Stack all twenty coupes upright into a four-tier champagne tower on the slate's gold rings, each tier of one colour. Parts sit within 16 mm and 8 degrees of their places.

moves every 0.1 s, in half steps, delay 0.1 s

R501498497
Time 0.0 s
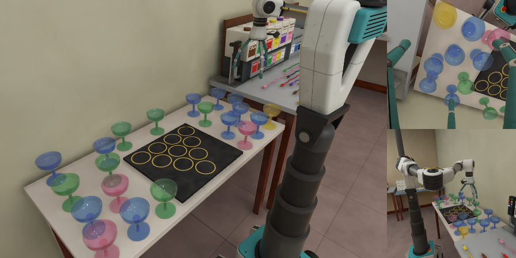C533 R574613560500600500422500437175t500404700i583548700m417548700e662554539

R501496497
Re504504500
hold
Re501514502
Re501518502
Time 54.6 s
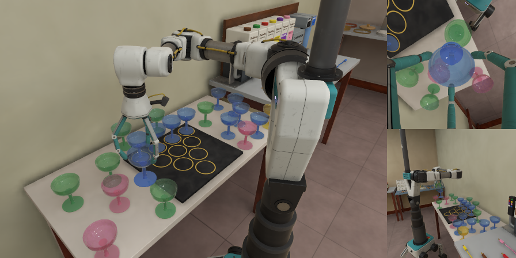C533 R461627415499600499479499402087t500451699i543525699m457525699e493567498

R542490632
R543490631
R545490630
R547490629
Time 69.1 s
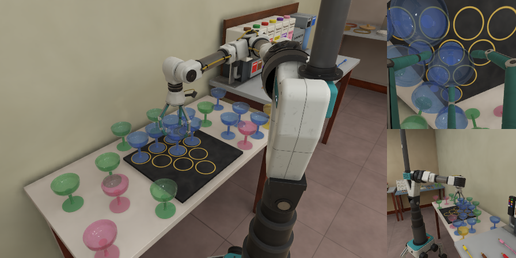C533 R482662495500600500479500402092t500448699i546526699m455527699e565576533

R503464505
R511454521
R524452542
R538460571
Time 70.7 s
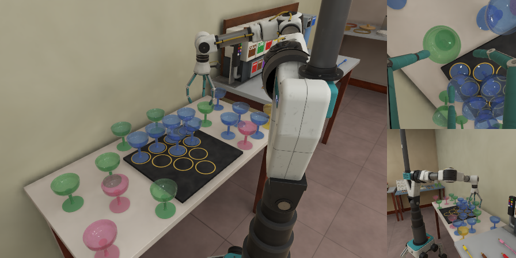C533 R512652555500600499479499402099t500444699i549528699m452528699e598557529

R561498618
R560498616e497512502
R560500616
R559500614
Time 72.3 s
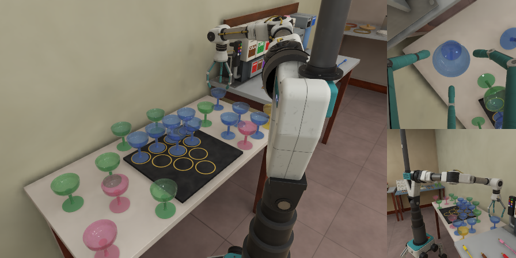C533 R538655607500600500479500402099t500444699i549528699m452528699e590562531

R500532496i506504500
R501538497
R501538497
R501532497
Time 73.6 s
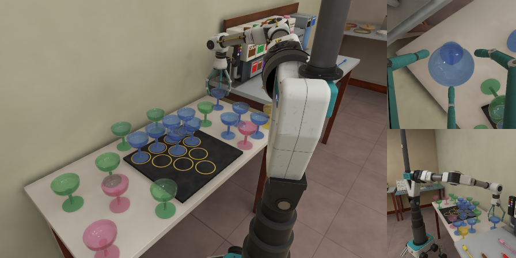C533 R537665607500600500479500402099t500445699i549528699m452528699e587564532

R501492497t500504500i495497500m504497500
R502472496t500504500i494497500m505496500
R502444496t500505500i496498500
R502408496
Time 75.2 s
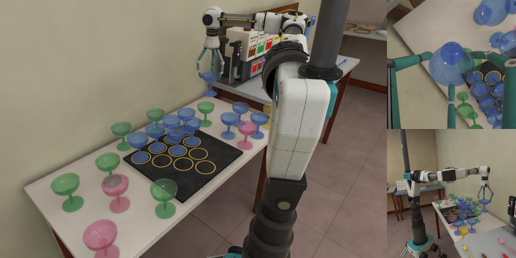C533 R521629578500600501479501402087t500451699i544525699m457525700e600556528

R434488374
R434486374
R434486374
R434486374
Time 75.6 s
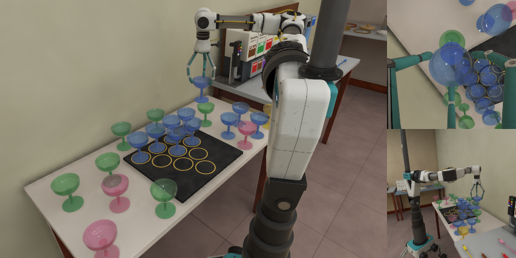C533 R509627556500600501479501402087t500451699i544525699m457525700e598557529

R434486374
R434488374
R434488374
R433486372
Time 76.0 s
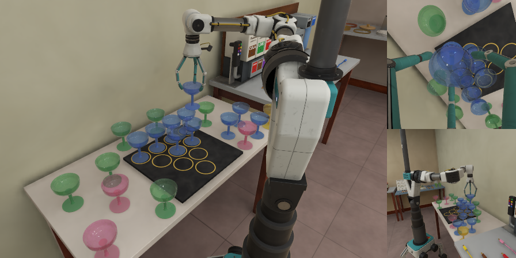C533 R497626535500600501479501402087t500451699i544525699m457525700e589560531

R434486374
R434486374e404528509
R434488374e398524503
R433486372
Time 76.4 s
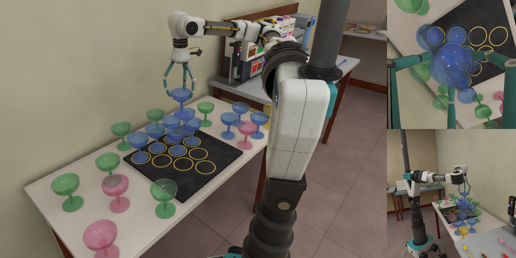C533 R485624513500600500479500402087t500451699i544525699m457525700e574566533

R434488374
R436490377i496496500m506497499
R439498385
R449518402
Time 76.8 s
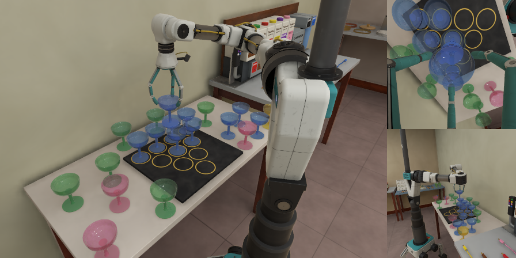C533 R474623492500600500479500402087t500451699i544525699m457525700e553570532

R462544425
R479576452
R490602473i494498500m504496500e500534496
R497618488
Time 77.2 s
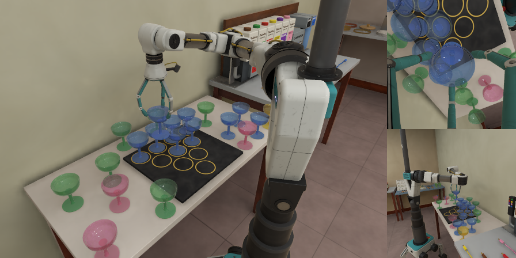C533 R465630478500600500479500402087t500451699i545525700m458525699e539576529

R501618494
R502600499
R503576498
R502542499
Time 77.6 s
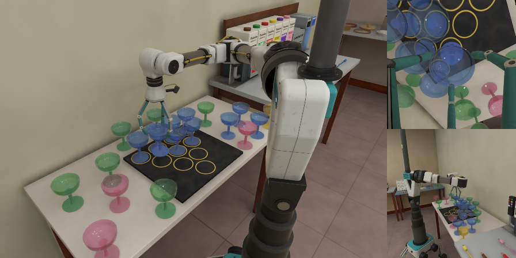C533 R465648477500600500479500402087t500451699i543526700m457525700e540582528

R501516497
Ri496496499
hold
hold
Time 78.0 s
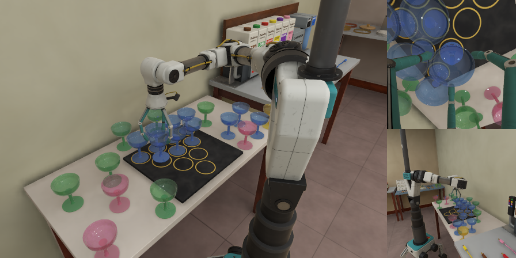C533 R465656477500600500479500402087t500451699i544525700m457525700e541585528

R502508499
R502520499
R502528499
R502526496
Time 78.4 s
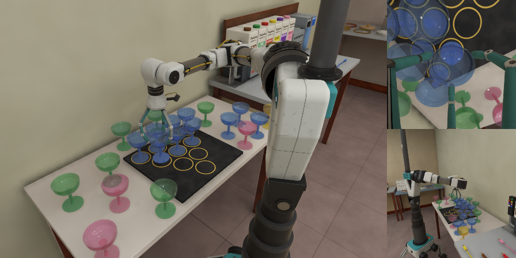C533 R465658477500600500479500402087t500451699i544525699m457525700e541585528

R502516496
hold
hold
hold
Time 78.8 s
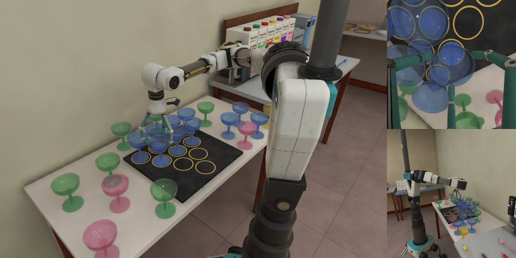C533 R465662477500600500479500402087t500451699i544525699m457525700e542587527

R502498499t500503500i497498500m504497500
R502500499t500501500i499499500m501499500
Rt500499500i501500500m499500500
R501498497i501501500m499501500
R501494497t500498500i502501500m498501500
R501490497t500497500i502501500m497501500
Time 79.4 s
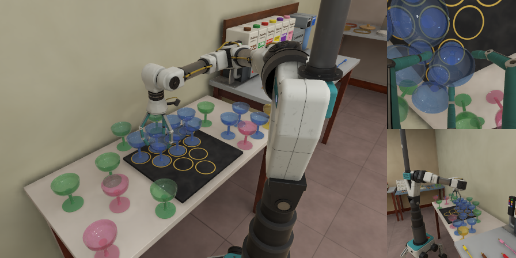C533 R465662477500600500479500402089t500450699i545526699m456525700e542587527

R502476499t500495500i504502500m496502500
R507460503i503502500
R518450521t500497500i501501500
R535450544m499501500
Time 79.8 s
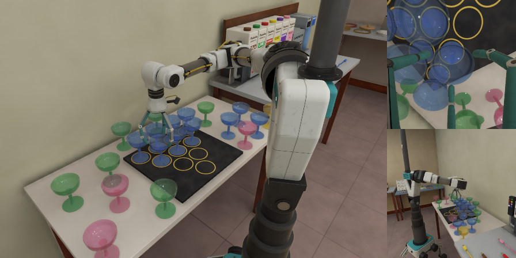C533 R465659477500600500479500402098t500445699i549528699m453527700e542586528

R555460572
R570468591500498500500
R578478604
R581484609
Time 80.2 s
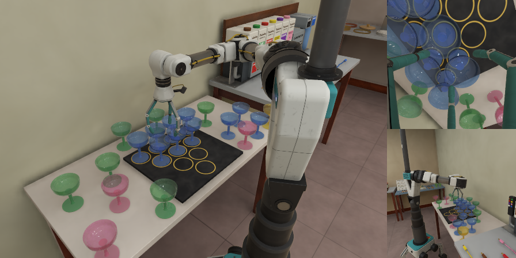C533 R473652488499600500479500402099t500444699i548528699m452528700e554579532

R581490609502498499500
R583494608
R583496608502496499500
R581496609
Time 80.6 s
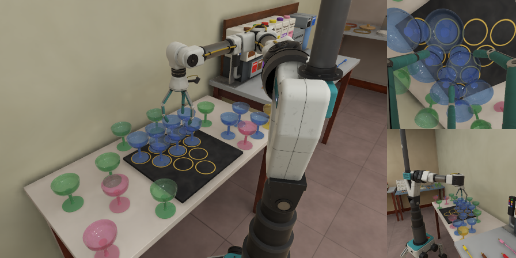C533 R487650507500600500480500402099t500444699i548528699m452528700e575569533

R581496609
R581496609500498500500e584454480
R583496608
R582496611500498500500
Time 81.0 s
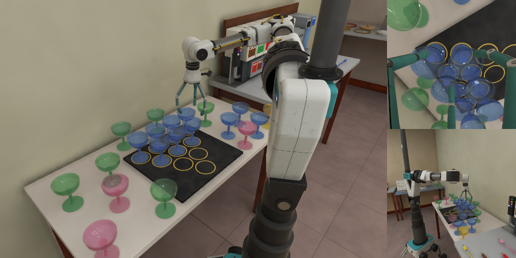C533 R501650526500600500482500402099t500444699i548528699m452528700e591559531

R582498611502498499500
R581498609502498499500
R578500604
R573504596500498500500e529488486
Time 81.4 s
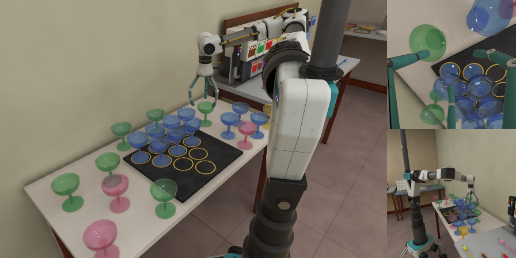C533 R515650546500600500483500401099t500444699i548528699m452528700e602553527

R559510578
R545512556
R525508532
hold
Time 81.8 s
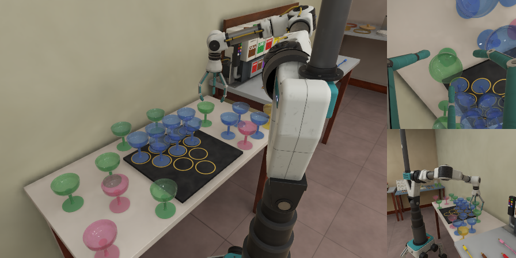C533 R526652561500600499484499401099t500444699i548528699m452528700e607551524

hold
hold
hold
B498503496
B492512484
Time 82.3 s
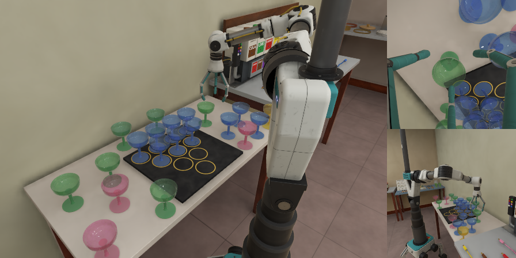C533 R527653563500600499484499401099t500444699i548528699m452528700e607551524

R504496495 B483526467
R505490490503500501500 B476539452
R505486485 B472547444
B471548442
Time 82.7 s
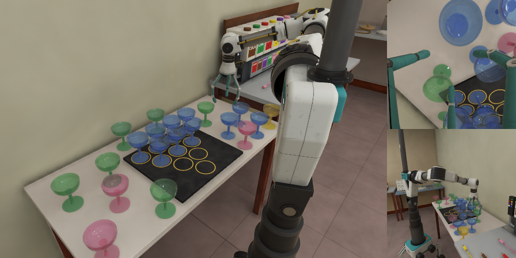C533 R542654559500600499478499403099t500444699i548528699m452528700e623550510

B473543446
B478533456
B486520472
B494507488
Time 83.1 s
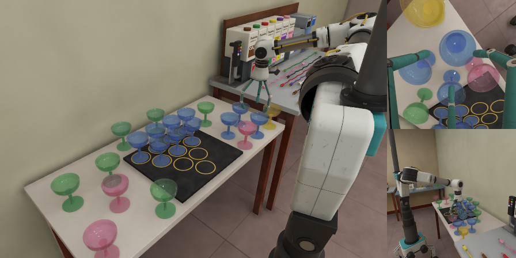C533 R579651534500600501461501408099t500444699i548528699m452528700e647550479

hold
hold
hold
hold
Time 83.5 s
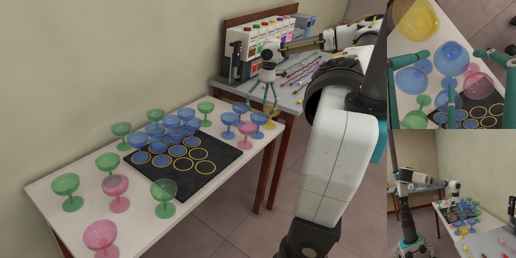C533 R584653534500600500459500409099t500444699i548528699m452528700e650551476

hold
hold
hold
hold
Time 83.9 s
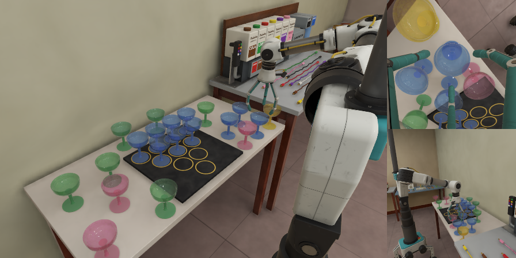C533 R583653533500600500459500409099t500444699i548528699m452528700e650551475

hold
R499510498t500499500i501501500m499501500
R499524498t500493500i506503500m494503500
R499540498t500492500i507504500m493504500
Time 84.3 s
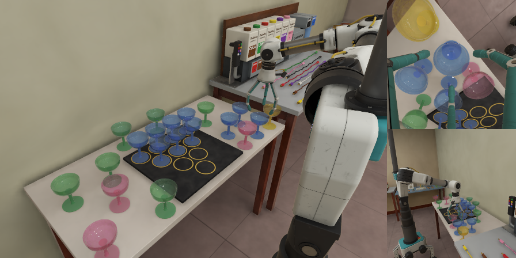C533 R583653533500600500459500409099t500444699i548528699m452528700e650551475

R499548498t500494500
R501548497
R501542497
R501526497
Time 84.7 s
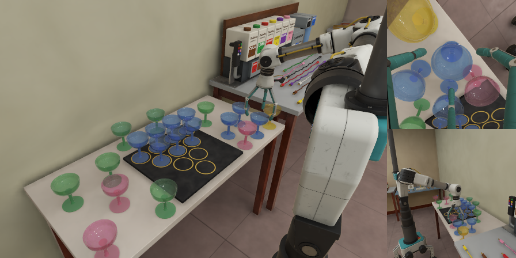C533 R583661533500600500459500409114t500436700i555532700m445532700e648552477

hold
hold
hold
hold
hold
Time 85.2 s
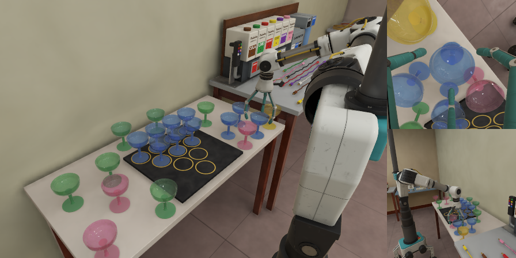C533 R583665533500600500459500409115t500436700i555532699m445532700e647553478

hold
R501496494
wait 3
R501500497t500503500i497499500m502499500
R501502497t500508500i493496500m507496500
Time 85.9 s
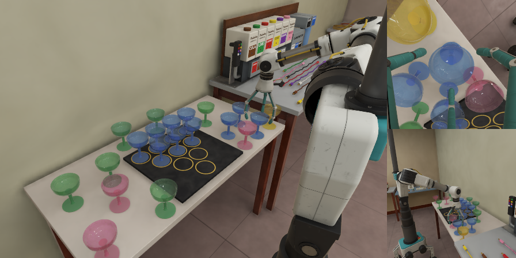C533 R583664533500600500459500409115t500436700i555532699m445532700e647553478

Rt500512500i490494500m510494500
R501500497t500512500i490494500m510494500
Rt500511500i490494500m510494500
R501494497t500504500i495497500m505497500
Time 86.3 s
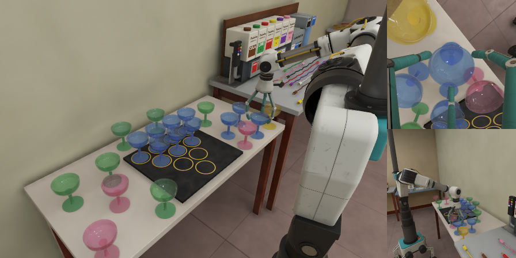C533 R583665533500600500459500409089t500450700i544526699m456526700e647553478

R501474497t500505499i493496499m507496499
R501450497
R501416497
R500390496500498500500t500504500
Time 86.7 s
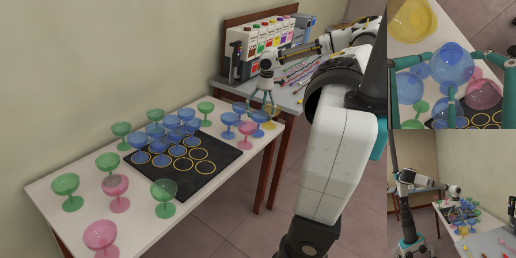C533 R583661533500600500459500409085t500451699i542524699m457525700e648552477

R496374493500496500500e520492483
R491370486
R481382474500496500500
R469400458500496500500
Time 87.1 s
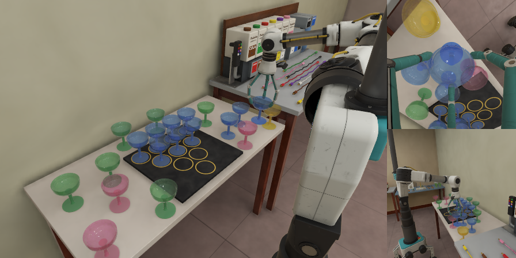C533 R582640532500600500461500408086t500451699i542524699m457525699e652549474

R450428437500494500500
R433452424498494501500
R418480412498494501500
R410498408498494501500
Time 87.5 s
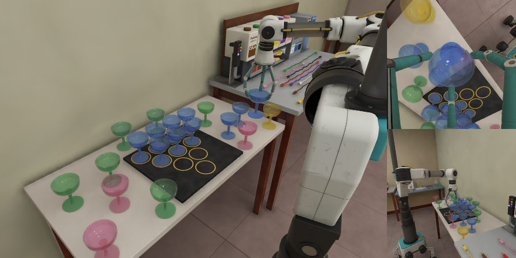C533 R573629522500600500464500407086t500451699i542524699m457525699e652549473

R405510406500494500500
R403512407500494500500
R401514411500494500500
R397514416498494501500
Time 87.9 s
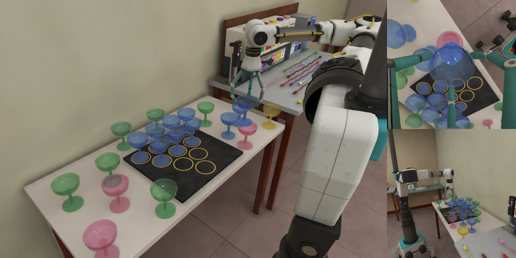C533 R556630506500600501467501406086t500451699i542524699m457525699e646552479

R395514420498494501500
R391514422498494501500
R391514425498494501500
R388514429498494501500
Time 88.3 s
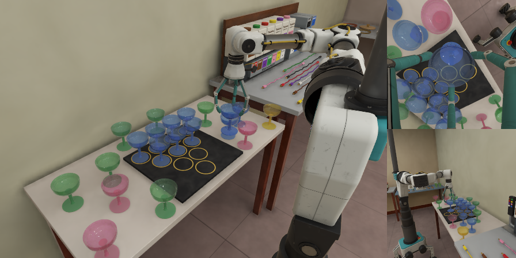C533 R538634493500600500470500404086t500451699i542524699m457525699e632561488

R386514433500494500500e380562536
R382514438501494502500
R380514441501494502500
R381516443501494502500
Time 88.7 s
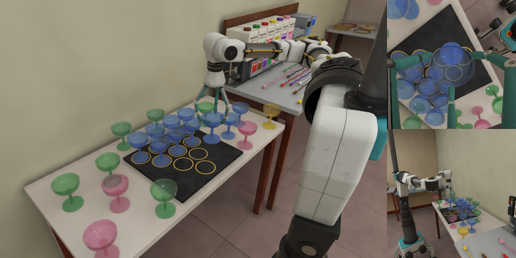C533 R517637482500600500474500403086t500451699i542524699m457525699e610573495

R384528448500494500500
R391540455
R409558465501496502500
R432570475501496502500
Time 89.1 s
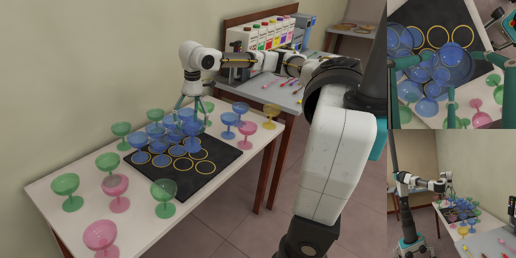C533 R497643474501600500477500403086t500451699i542524699m457525699e587583496

R459570484
R480560491
R494536494
R500516496
